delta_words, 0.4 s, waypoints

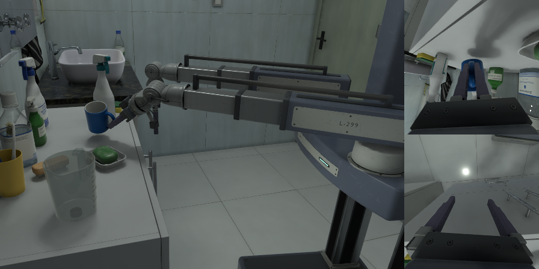R -175 527 1271, 0 100 0, 12 0 -99, 80. L -296 433 1064, -68 61 40, -32 24 -92, 13. Camera 1350, 1 40 92, 100 -3 0

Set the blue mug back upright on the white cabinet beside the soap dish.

R right 0 L left 2 down 21 away 1 tipnear 12 cw 3 tipright 1 close 13
